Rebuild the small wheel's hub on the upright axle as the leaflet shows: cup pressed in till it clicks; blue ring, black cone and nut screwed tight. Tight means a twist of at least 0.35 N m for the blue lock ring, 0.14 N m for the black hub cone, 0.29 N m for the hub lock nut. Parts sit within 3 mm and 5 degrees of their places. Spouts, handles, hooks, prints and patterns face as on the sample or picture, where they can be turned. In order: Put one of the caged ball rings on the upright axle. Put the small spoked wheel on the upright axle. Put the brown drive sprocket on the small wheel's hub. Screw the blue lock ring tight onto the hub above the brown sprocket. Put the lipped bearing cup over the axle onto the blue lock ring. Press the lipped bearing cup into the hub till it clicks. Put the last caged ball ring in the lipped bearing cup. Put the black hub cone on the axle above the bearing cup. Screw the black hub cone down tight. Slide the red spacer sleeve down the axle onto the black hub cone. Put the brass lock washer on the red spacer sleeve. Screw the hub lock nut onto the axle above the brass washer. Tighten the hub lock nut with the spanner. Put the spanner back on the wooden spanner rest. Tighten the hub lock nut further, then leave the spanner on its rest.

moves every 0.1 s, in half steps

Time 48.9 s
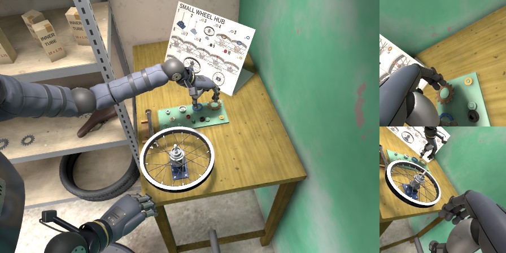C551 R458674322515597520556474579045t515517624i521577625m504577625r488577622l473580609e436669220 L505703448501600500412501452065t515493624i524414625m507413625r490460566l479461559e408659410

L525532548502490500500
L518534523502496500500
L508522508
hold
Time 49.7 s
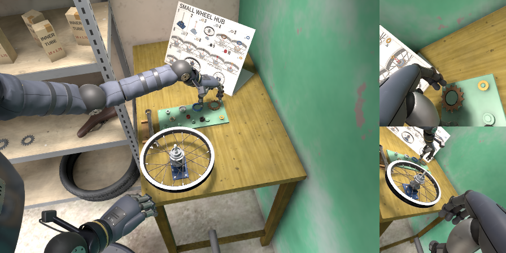C551 R458674322515597520556474579045t515517624i521577625m504577625r488577622l473580609e436669220 L509710456501600501415502448065t515493624i524414625m507413625r490460566l479461559e416656409

L518528508
L512526507
L505522505
L502520500
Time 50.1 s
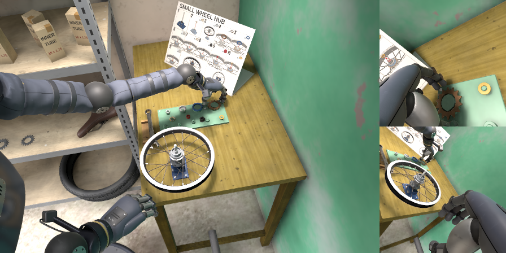C551 R458674322515597520556474579045t515517624i521577625m504577625r488577622l473580609e436669220 L512716457501600501415501448065t515493624i524414625m507413625r490460566l479461559e422652408

L502512500
L500504500
hold
hold
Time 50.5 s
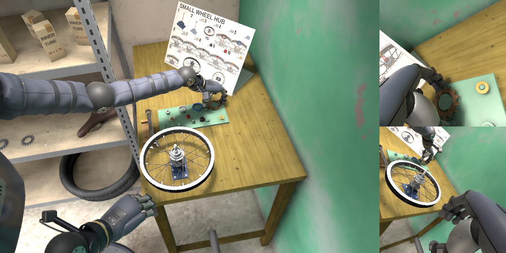C551 R458674322515597520556474579045t515517624i521577625m504577625r488577622l473580609e436669220 L512718457501600501415502448065t515493624i524414625m507413625r490460566l479461559e423652407

hold
hold
Lt500491500i500509500m500508500
Lt500487500i500512500m500512500
Lt500488500i500512500m500512500
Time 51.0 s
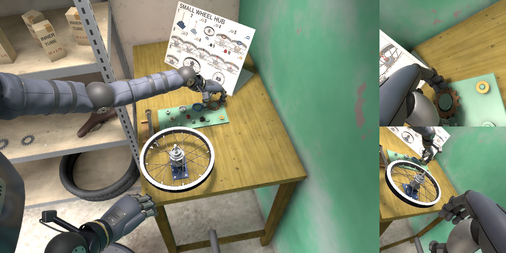C551 R458674322515597520556474579045t515517624i521577625m504577625r488577622l473580609e436669220 L512718457501600501415502448053t515488625i524421626m507420626r490460566l479461559e423652407

Lt500498500i500499500m500499500
Lt501493499i499500499m500500499r500500498l500500498
Lt501492499i499501499r500500497
Lt501491499i499506499m500505499r500500497l501500497
Li500507500r500500497
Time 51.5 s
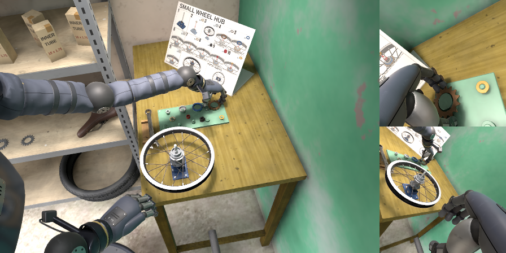C551 R458674322515597520556474579045t515517624i521577625m504577625r488577622l473580609e436669220 L512718457501600501415502448053t515487624i523419625m507419625r490460563l479461557e423652407

Lr500500497l501499498
Lr500500497l500500498
hold
L499484494r500500497l500500498
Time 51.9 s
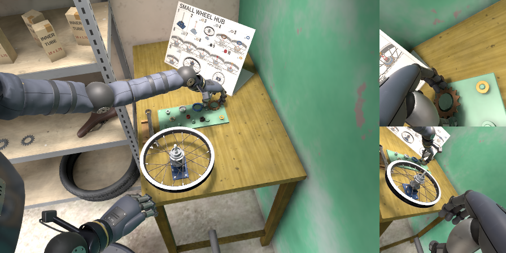C551 R458674322515597520556474579045t515517624i521577625m504577625r488577622l473580609e436669220 L512718457501600501415501448053t515487624i524420625m507419625r490460560l479461554e423652407

L495458487
L485438469500502500500
L470430443500506500500r500499498l500499498
L463428429500506500500
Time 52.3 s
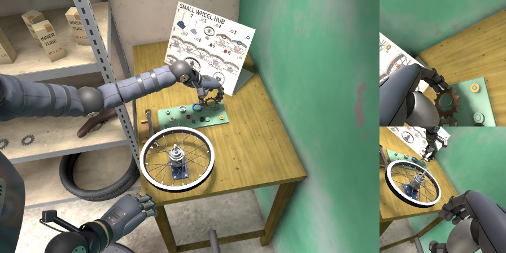C551 R458674322515597520556474579045t515517624i521577625m504577625r488577622l473580609e436669220 L508704448502600501413502450052t515487624i524420625m507419625r490460557l479460552e413658408

L464430424498506500500
L464434422498506500500r499498499l500499499
L461436421498508500500
L460442417499508502500
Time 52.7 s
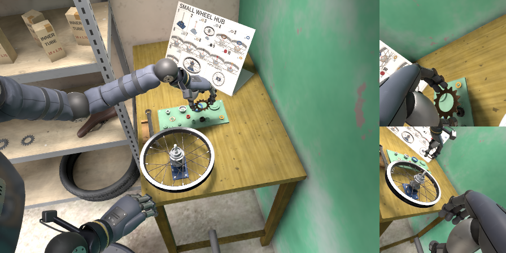C551 R458674322515597520556474579045t515517624i521577625m504577625r488577622l473580609e436669220 L499690431502600501411502455052t515487624i524420625m507419625r490458556l478458551e401663408

L459450413499508502500
L457462409498508500500
L456474406498508500500
L455486404499508502500
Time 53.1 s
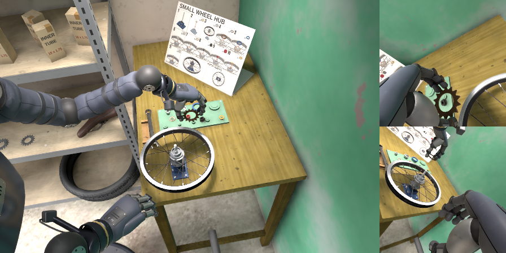C551 R458674322515597520556474579045t515517624i521577625m504577625r488577622l473580609e436669220 L490682411502600501409502460052t515487624i524420625m507419625r490458556l478458551e394667406

L453496402499508502500
L456504406498508500500
L460506415498508500500
L468510433500506502500
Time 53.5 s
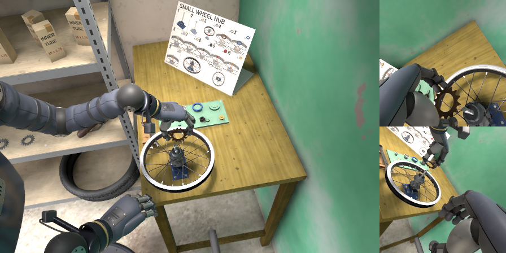C551 R458674322515597520556474579045t515517624i521577625m504577625r488577622l473580609e436669220 L480683391502600500406502465052t515487624i524420625m507419625r490458556l478458551e387671400

L479516455500504502500
L488514476
L496508491498502500500
hold
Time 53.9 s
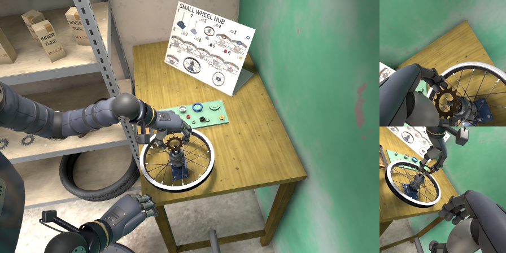C551 R458674322515597520556474579045t515517624i521577625m504577625r488577622l473580609e436669220 L478685387501600500406501466052t515487624i524420625m507419625r490458556l478458551e385673398

hold
hold
L501514504
L501528504501500498500
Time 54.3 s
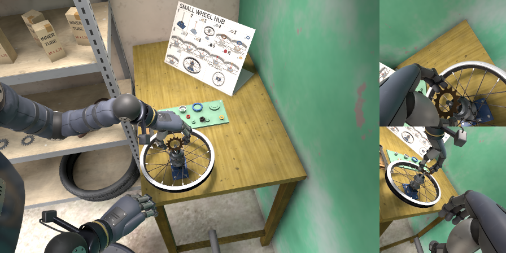C551 R458674322515597520556474579045t515517624i521577625m504577625r488577622l473580609e436669220 L478687387501600500406501466052t515487624i524420625m507419625r490458556l478458551e384673398

L500534502
L500534500
L500528500
L500522500
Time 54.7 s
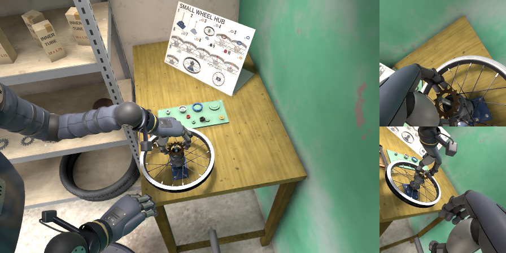C551 R458674322515597520556474579045t515517624i521577625m504577625r488577622l473580609e436669220 L478694388502600501406502466052t515487624i524420625m507419625r490458556l478458551e380674396

L500516500
L500512500
L500508500
hold
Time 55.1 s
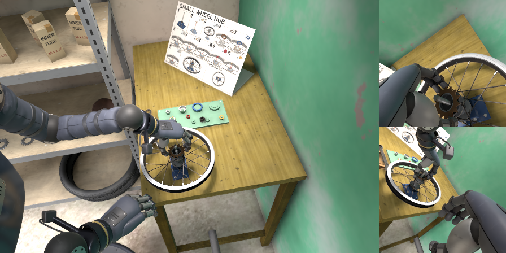C551 R458674322515597520556474579045t515517624i521577625m504577625r488577622l473580609e436669220 L478696387502600500406502466052t516487624i524420625m507420625r490458556l478458551e379674396

hold
hold
L500506500
L500514500
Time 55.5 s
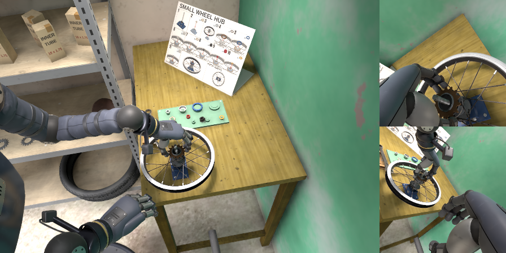C551 R458674322515597520556474579045t515517624i521577625m504577625r488577622l473580609e436669220 L478697387502600500406502466052t516487624i524420625m507420625r490458556l478458551e379674396

hold
Lt499491499r500499500
hold
hold
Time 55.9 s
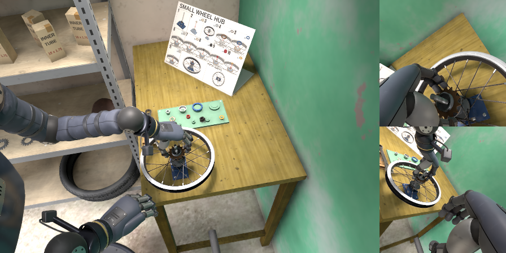C551 R458674322515597520556474579045t515517624i521577625m504577625r488577622l473580609e436669220 L478698387502600500406502466053t515487624i524420625m507420625r490457556l478458551e379674395

Lt500495500i499502500m500502500
Lt501500500i500499500m500500501r500501500
Lt501501500i500498500m500498500
Lt500503500i500497500m500497500
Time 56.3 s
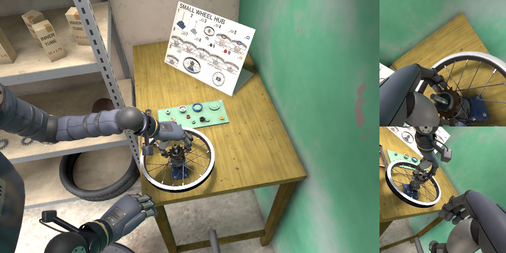C551 R458674322515597520556474579045t515517624i521577625m504577625r488577622l473580609e436669220 L478698387502600501406502466056t516489624i524418625m507418626r490458556l478458551e379674395

Lt500504500i500496500m500496499
Lt500504500i500496500m500496500r500501502l500501501
Lr500503503l500501503
Lt500501500r500501506l501503504
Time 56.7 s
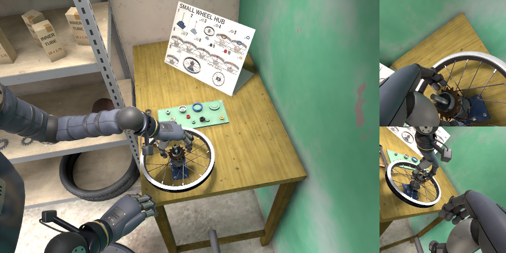C551 R458674322515597520556474579045t515517624i521577625m504577625r488577622l473580609e436669220 L478698387502600501406502466064t515493624i524414626m507414625r490460559l478460553e379674395

Ll501501506
Lr500501503l500500504
L496492507r500500502l500500502
L492478520r500500502l500500502
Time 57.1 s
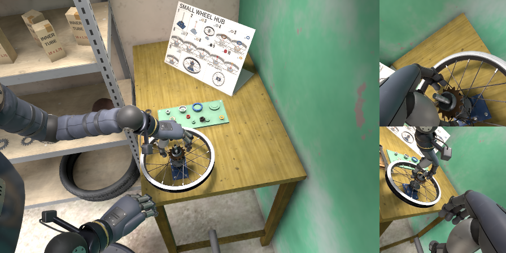C551 R458674322515597520556474579045t515517624i521577625m504577625r488577622l473580609e436669220 L478697389502600501406502466064t515493624i524414626m507414626r490460563l478461557e379674396

L490472527r500500502
L491474525r500500502
L494482518r500500502l501500501
hold
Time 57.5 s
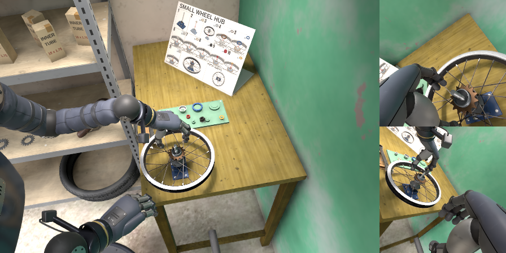C551 R458674322515597520556474579045t515517624i521577625m504577625r488577622l473580609e436669220 L476692393502600501406502467064t515493624i524414625m507414626r490460566l479461559e378672400

hold
L500500500
hold
Li500499500m500501500
Lt500504501i498494501m499512496
Lt500511500i495487500m498530481
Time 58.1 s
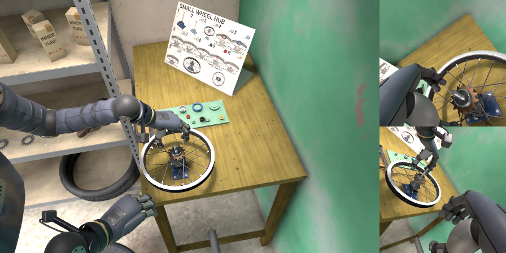C551 R458674322515597520556474579045t515517624i521577625m504577625r488577622l473580609e436669220 L476692393502600501406502466065t515496625i523409626m506422623r490460566l479461559e378672400

Lt500516499i494484498m499536463
Lt500514498i494488497m501527461
Li496493498m501512474
hold
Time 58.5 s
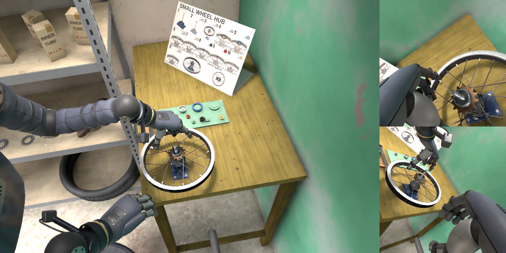C551 R458674322515597520556474579045t515517624i521577625m504577625r488577622l473580609e436669220 L476692393502600501406502466071t515511623i516394623m506456580r490460566l479461559e378672400

Lm500501494
Lm500500495
R501500504 L501500504500498500500t500491502i500510502
R504504518502496500500 L508506527498490499500t500485501i499518499
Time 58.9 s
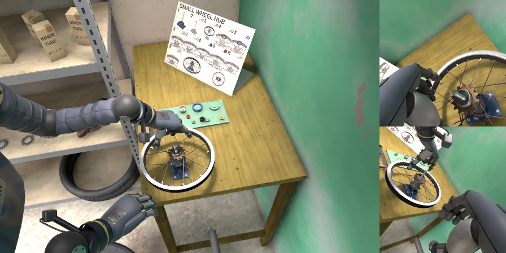C551 R458674323515597521556474579045t515517624i521577625m504577625r488577622l473580609e436669221 L476692394502600500406502465064t515507624i515400625m506456575r490460566l479461559e378672400

R510508533502494500500 L517514554495480497500t500484497i500516496
R513512546502492500500 L521520575495470495500t500489493i500513487
R513514555503490497500 L525524589494464493500t501489487i501510485
R514514558503490497500 L526526595492464494500t501491486i500504492
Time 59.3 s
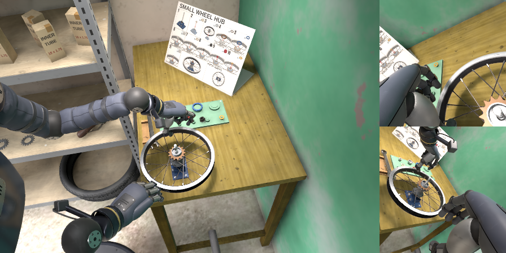C551 R461677334515596524550472582045t515517624i521577625m504577625r488577622l473580609e439670227 L482697411506600496417503444035t516489614i516421610m506456574r490460566l479461559e380672399

R514516560503488497500 L526524595492464494500t500495491i500502495
R516516562506488499500 L526524593494464493500t499498498i500501500
R516516562506488499500 L527524592494462491500t499497500i500505498m500500498r500499498l500500498
R513514557503490497500 L527524592494462493500t500499499i500501499m501500500r500499500l500501500
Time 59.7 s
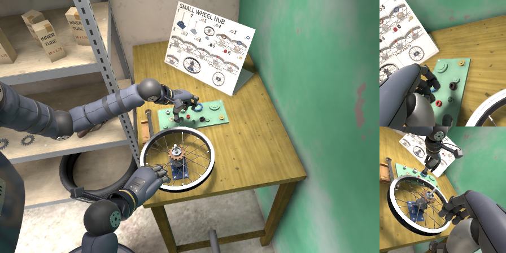C551 R464680348514595528542469585045t515517624i521577625m504577625r488577622l473580609e442670237 L488703432513599493436503423029t516484609i516423608m506456573r490460565l479461559e387673398

R511512549503492497500 L525524591494464493500t500500498l500500501
R510510543504492499500 L524524585494468493500m500500501r500500501l500500501
R509508537504492499500 L521528573497472495500
R509508529 L515530548499482496500
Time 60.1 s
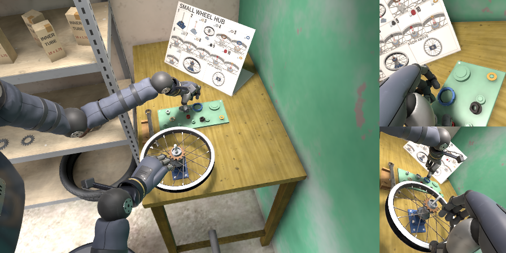C551 R466683357513594530537467587045t515517624i521577625m504577625r488577622l473580609e445669244 L493709449519598492455501411030t516484607i516422608m506456574r490459566l479461560e398670399

R505506523502496500500 L510530524500492498500
R503502512 L504518509
L500506502
hold
hold
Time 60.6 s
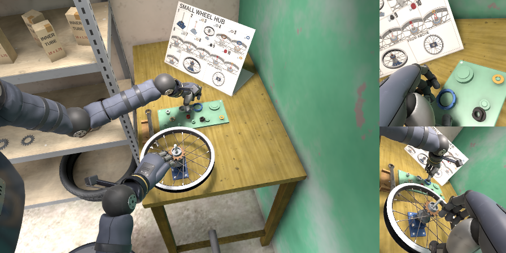C551 R467683359513594531536466587045t515517624i521577625m504577625r488577622l473580609e446669246 L494712451519598492457502410030t516485607i516422608m506456574r490459566l479461560e400670399

L504512509
L508524519
L508526517
L505526511
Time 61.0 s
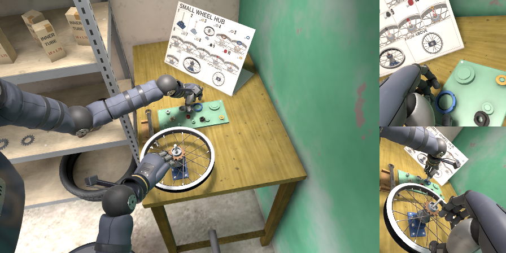C551 R467683359513594531536466587045t515517624i521577625m504577625r488577622l473580609e446669246 L495716454519598492457501410030t516485607i516422608m506456574r490459566l479461560e403669399

L501522506
L500518502
L500512498
L500504498
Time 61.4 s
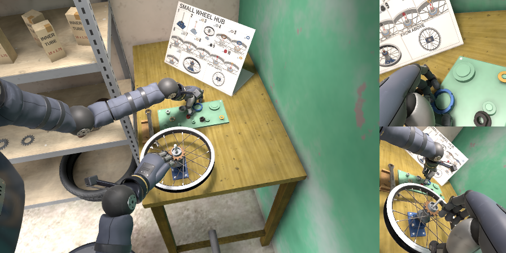C551 R467683359513594531536466587045t515517624i521577625m504577625r488577622l473580609e446669246 L495720455519598492457502410030t516485607i516422608m506456574r490459566l479461560e404668399

hold
hold
Lt501497499i501503500
L500500500t502488499i502511500
Lt501490500i501509500
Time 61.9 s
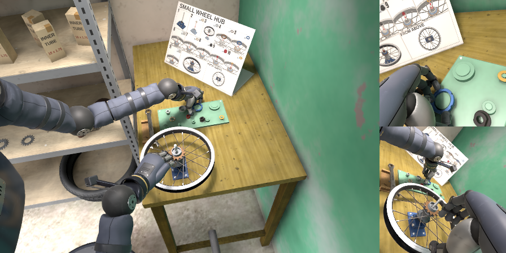C551 R467683359513594531536466587045t515517624i521577625m504577625r488577622l473580609e446669246 L495720455519598493457502410023t517480607i517427608m506456574r490459566l479461560e404669399

Lt500498500i500502499m500500499r500500499l500500499
Lt500495498i501506497m500500497r500500497l500500498
Lt500490496i502511495l501500497
Lm500500497r500500497
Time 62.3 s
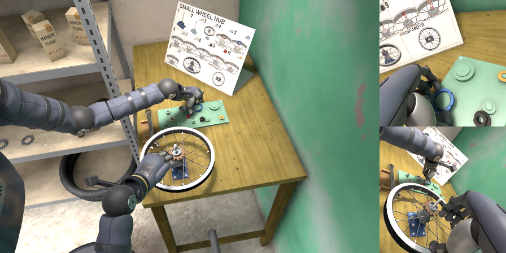C551 R467683359513594531536466587045t515517624i521577625m504577625r488577622l473580609e446669246 L495721455519598492457502410023t517479606i517427607m506456572r490459563l479461557e404668399

Lt501487497i502513496m500500497r500500497l501499497
Lm500500497r500500497
Lm500500497r500500497l500500498
Lm500500497r500500497l500500498
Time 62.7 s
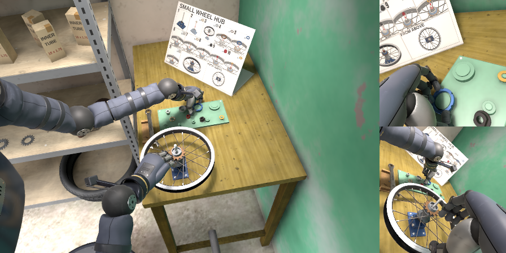C551 R467683359513594531536466587045t515517624i521577625m504577625r488577622l473580609e446669246 L495720455519598492457502410023t517479607i517427608m506456568r490459560l479460554e404668399

R500502500t500504500i500496500m500496500r500496500l500497500 L500496498
R498514500t500505500i500495500r500495500l500496500 L498474492500498500500t500487496m500500497r500499497l500499498
R498526500m500496500r500495500l500496500 L496450482500496500500
R500530498t500499500i501500500m500501500r500497500l500496500 L491436459500492500500
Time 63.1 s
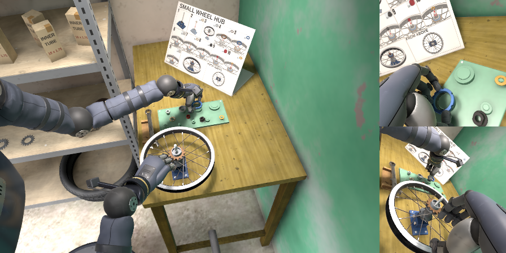C551 R467687359513594531536466587036t515522624i521572625m504573625r488572622l472575609e445670246 L495713452520598493459502409023t517479607i517427608m506456564r490459557l479459552e402669398

R500528498t500505499i500497500m500499500r500498500 L484430438500488500500m500499498r499499499l500499499e479518478
R500530498t500502500i500498500m500497500 L481430428500486500500
R500530498t500506500i499497500m500498500 L481432426500486502500
R498528500t500499500i500499500m500498500 L482434422499484502500
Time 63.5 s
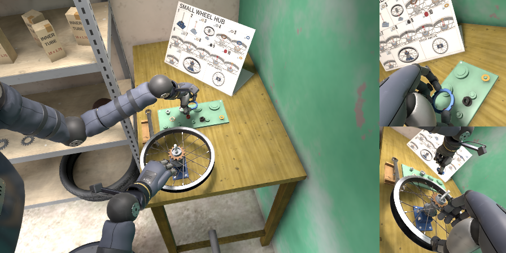C551 R467694359513594531536466587030t515525624i521570625m504571625r488571622l472573609e442671245 L490698437520598496469502405023t517479607i517427608m506455563r490458556l478459551e399673392

R500528500t500505499i500496499 L482438420498484500500
R500524500t500498500i500501500 L481446418500484500500
R500522498e499500496 L480454412500484502500
R500518498 L478464406499482502500e505508470
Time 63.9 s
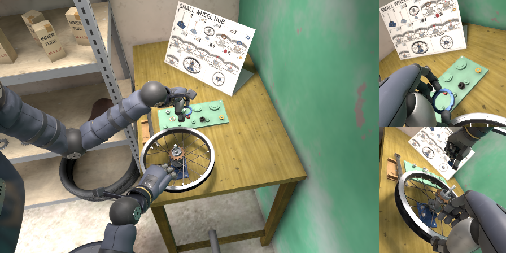C551 R467699359513594531536466587031t515524624i521570625m504571625r488571622l472573609e441672244 L486687418521598498481502402023t517479607i517427608m506455563r490458556l478459551e400677383

R502516500 L477476403498480500500e499506480
R498516500 L476492403500480500500e500510465
R498516500 L476502403500482502500e500512447
R500516498 L479506410499484502500e501510444
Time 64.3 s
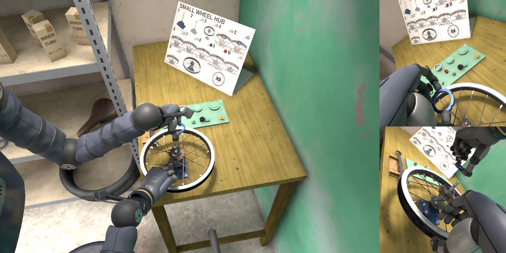C551 R467702359513594531536466587032t515524624i521570625m504571625r488571622l472573609e440672244 L481685397521598501496502400023t517479607i517427608m506455563r490458556l478459551e399679375

R500514498 L482506424498486500500e501508451
R500514500 L487512445500490500500e496506464
R500512502 L493516469500494500500
L497512486
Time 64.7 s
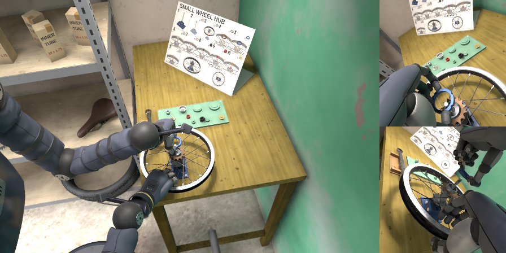C551 R467705359513594531536466587032t515524624i521570625m504571625r488571622l472573609e439673244 L478688387521598502503502400023t517479607i517427608m506455563r490458556l478459551e398680367

hold
hold
hold
Rt500503500i500496500m500496500r500495500l500495500 L499514502499500502500
L497528505499500504500
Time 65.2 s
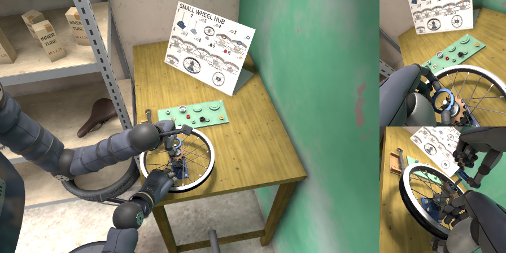C551 R467705359513594531536466587030t515524624i521570625m504570625r488570622l472572609e439673244 L478689387520598502503501400023t517479607i517427608m506455563r490458556l478459551e398680366

Rt500503500i500495500m500496500r500495500l500495500 L499534502
Rt500503500i500495500m500496500r500495500l500494500 L500534500
Ri500495500m500496500r500495500l500494500 L500528500
Rt500503500i500495500m500496500r500495500l500494500 L500522500
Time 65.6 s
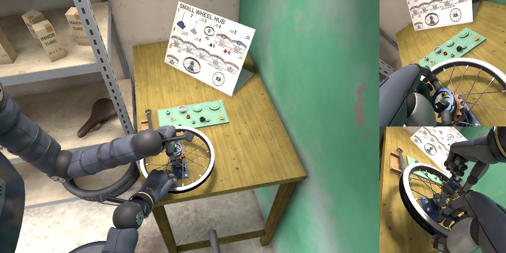C551 R467705359513594531536466587021t515528624i521563625m504564625r488563622l472564610e439673244 L478696387519598502503501400023t517479607i517427608m506455563r490458556l478459551e395681365

Rt500503500i500495500m500496500r500495500l500494500 L500518500
Rt500503500i500495500m500496500r500499500l500494500 L500514500
Rt499503500i500495500m500496500l500494500
Rt499503500i500499499m500496500l501495500
